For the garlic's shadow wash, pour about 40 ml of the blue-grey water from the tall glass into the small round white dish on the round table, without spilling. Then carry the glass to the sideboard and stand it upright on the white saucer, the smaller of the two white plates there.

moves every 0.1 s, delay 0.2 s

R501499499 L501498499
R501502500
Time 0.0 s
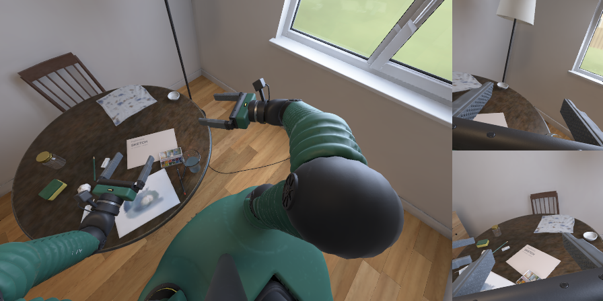C562 R485598342411529535536501593110e528540253 L419625310511512599599498489110e437546224 E457561

R500508501500499500500
R500518504500497500500
R500528508500496499500 L500499499
R501537511500496498500
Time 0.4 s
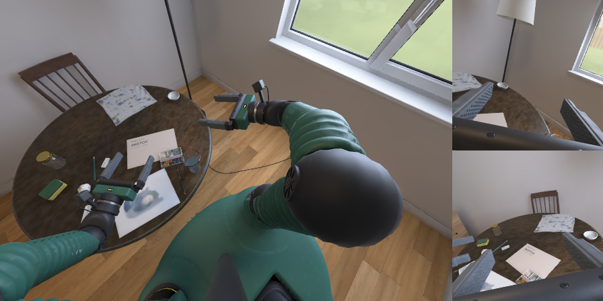C562 R485600342411529534536501593110e528539255 L419625310511512599599498489110e437545224 E457561

R501544512500495498500
R500548511500494499500
R499549509500494498500
R498549504500495498500
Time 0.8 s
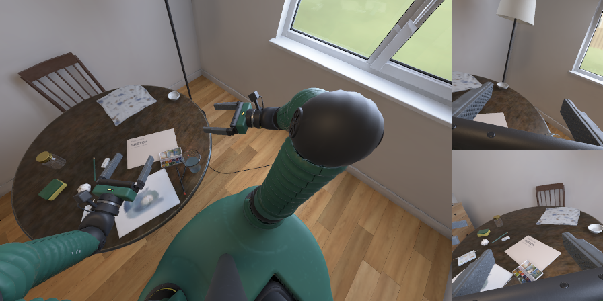C562 R484618347409531527528500596110e534539275 L419625310511512599599498489110e437545224 E457561

R498549500500495498500
R497549495499495498500
R495549490499494498500
R494548485500494497500
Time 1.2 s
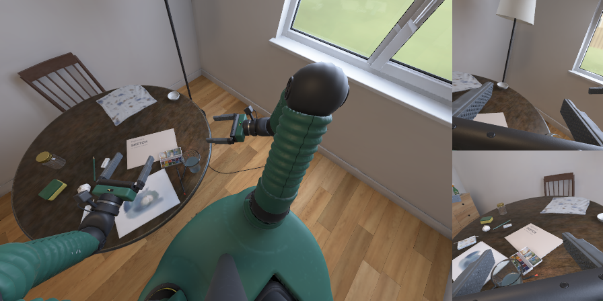C562 R483640349407532519520500598110e539546300 L419625310511513599599498489110e437545224 E457561

R493547481500495497500e508530536
R493546478500495498500
R493544477500495498500
R493541478500495498500
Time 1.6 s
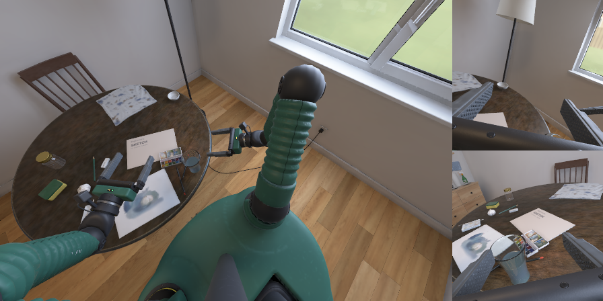C562 R481659344407535512512500599110e542559318 L419625310511513599599498489110e437545223 E457561

R493536479500495498500
R495528482500496498500
R497519488
R499510493499499499500
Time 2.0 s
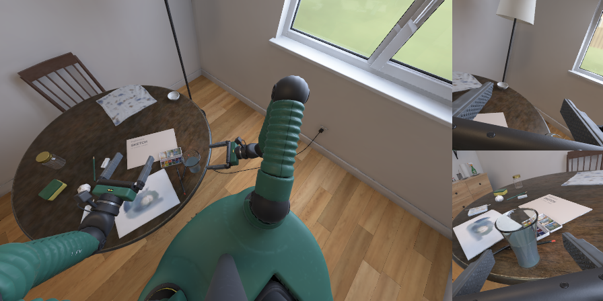C562 R477678334407536504504500600110e544574331 L419625310511513599599498489110e437545223 E457561

hold
R500499498
hold
hold
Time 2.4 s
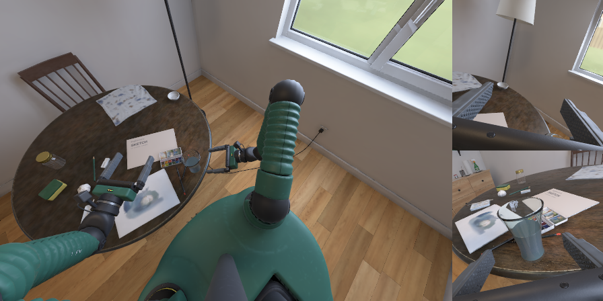C562 R477683332407537502502500600110e544579334 L419625310511513599599498489110e437545223 E457561

hold
hold
R500497498
hold
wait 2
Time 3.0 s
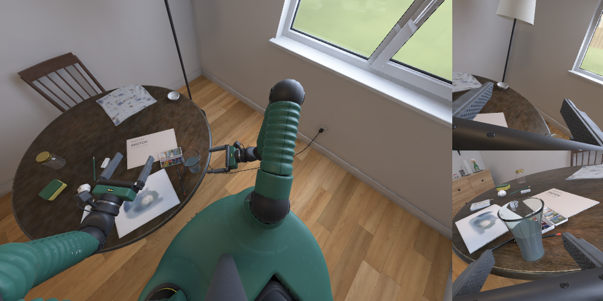C562 R477683332407537502502501600110e544579334 L419625310511512599599498489110e437545224 E457561

R496500499
R491502499
R485504499
R480507500
R473510500501500499500
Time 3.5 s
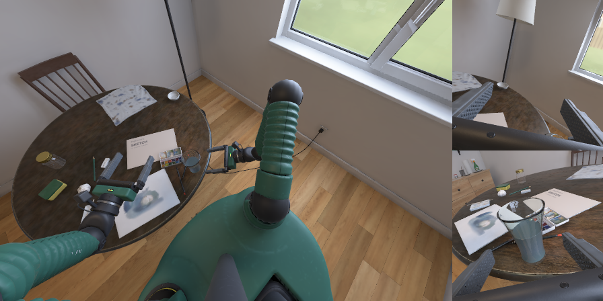C562 R475683332407537502502501600110e543580335 L419625310511512599599498489110e437545224 E457561

R469512501
R467512501
R468512500
R472510500
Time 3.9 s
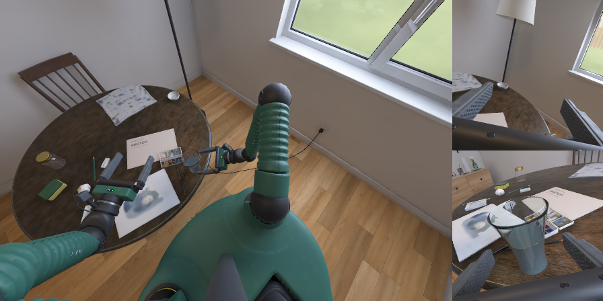C562 R462688332407538502502500600110e538585338 L419625310511513599599498489110e437545224 E457561

R477509501
R483506500
R489503500
R495500499
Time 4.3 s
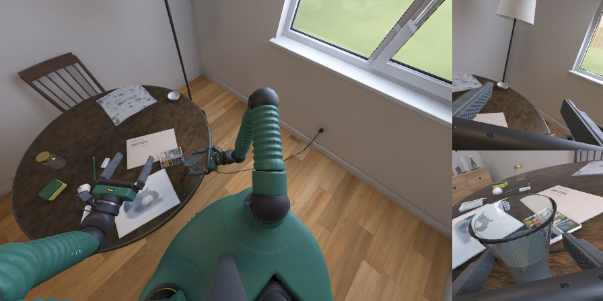C562 R451693333407538502502500600110e531591341 L419625310511513599599498489110e437545223 E457561

R499499499
hold
R500499499500500500493
hold
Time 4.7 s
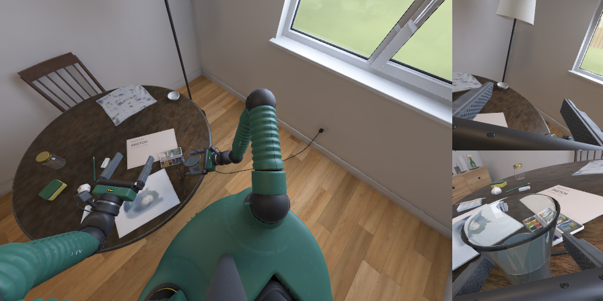C562 R449694333407538502502500600110e529592341 L419625310511512599599498489110e437545223 E457561

hold
R500498499501500500493
hold
R500498499500500500493
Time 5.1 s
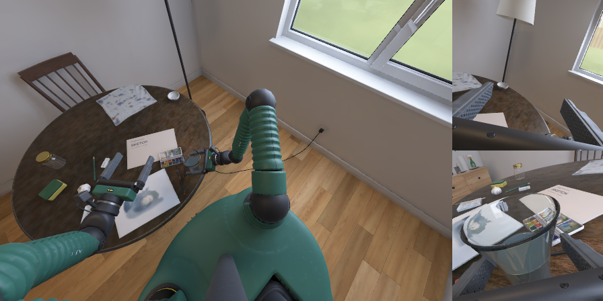C562 R449694333407538502502500600103e529592341 L419625310511512599599498489110e437545223 E457561

hold
R500499499500500500493
hold
R501498499500500500493
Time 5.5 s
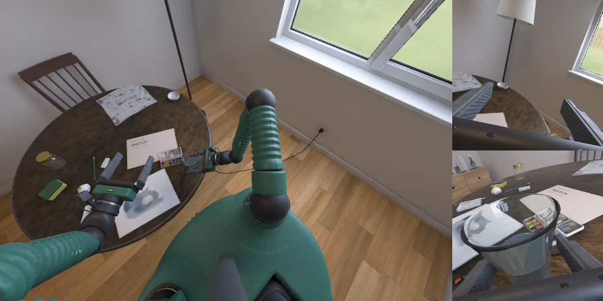C562 R449694333407538502502500600083e529592341 L419625310511512599599498489110e437545224 E457561

hold
R500498499500500500493
hold
R500499499500500500493
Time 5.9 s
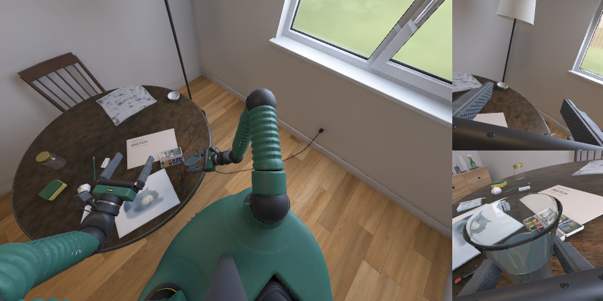C562 R449694333407538502502500600072e529592341 L419625310511512599599498489110e437545224 E457561

hold
hold
R500499499500500500504
hold
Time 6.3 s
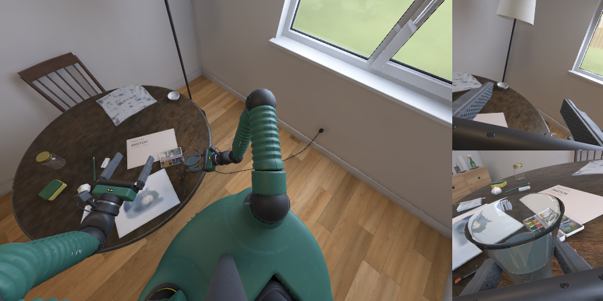C562 R449694333408538502502500600072e529592341 L419625310511512599599498489110e437545224 E457561

hold
hold
hold
R500495500
R500490501499499501500
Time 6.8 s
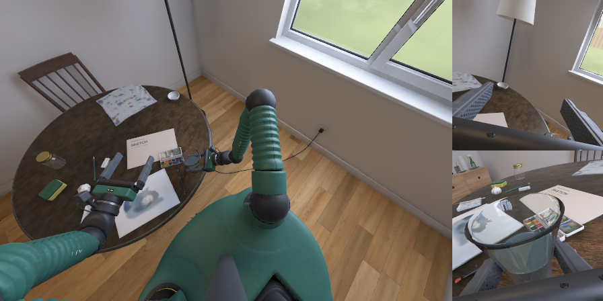C562 R449694333407538503502499600072e529592341 L419625310511512599599498489110e437545224 E457561

R500482500
R501476499
R500473498
R500474499
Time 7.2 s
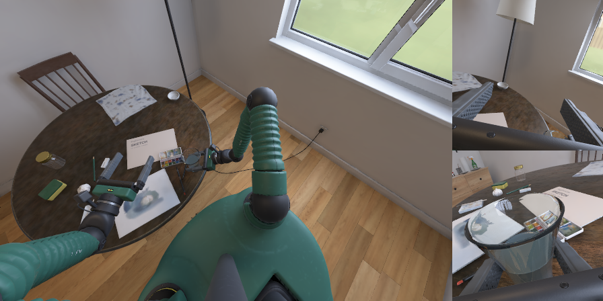C562 R449691333407537501502501600072e530589340 L419625310511513599599498489110e437545223 E457561

R500480499
R500487498
R500492498
hold
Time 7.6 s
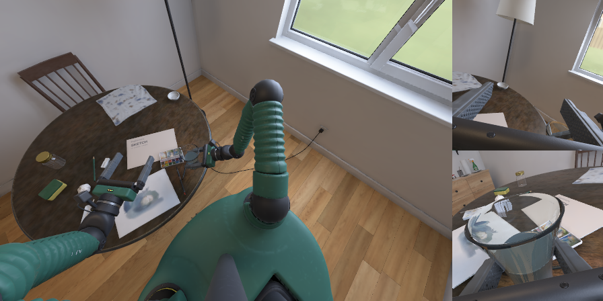C562 R450682334407537501502500600072e530580336 L419625310511512599599498489110e437545223 E457561

R500497499
R500498499
hold
B502494503
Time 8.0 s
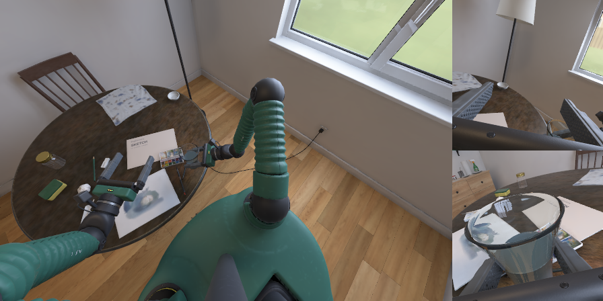C562 R449680334407537501502500600072e531579335 L419625310511512599599498489110e437545223 E457561

B505485508
L502499501 B509474513
B512464517
B515456522
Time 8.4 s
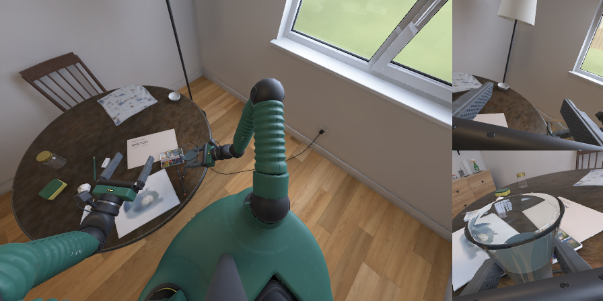C562 R450680334407537502502500600072e532579338 L419625310511512599599497489110e439545226 E457561

B518449526
B520444529
B522440531
B522438531
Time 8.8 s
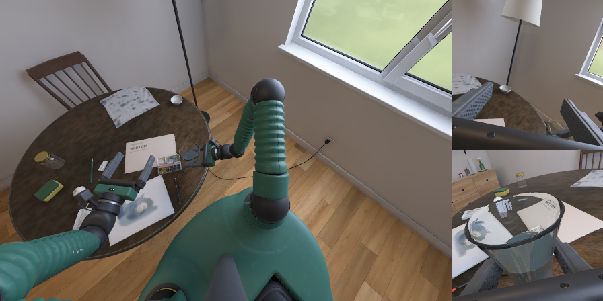C562 R450680335407537501502500600072e532579337 L420625311512512599599498489110e438545225 E457561

B522438531
B522441530
B520445528
B517450526
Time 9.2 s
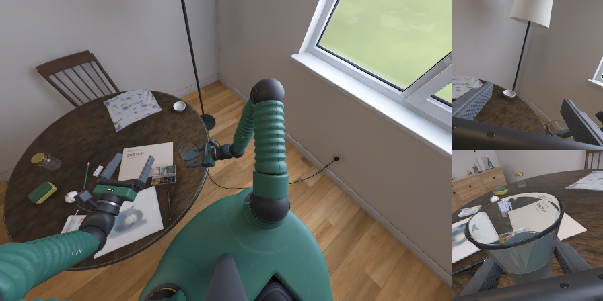C562 R449681334407537501502500600072e531579335 L419625310511512599599498489110e437545223 E457561

B515458522
B512467517
B508476512
B504486507
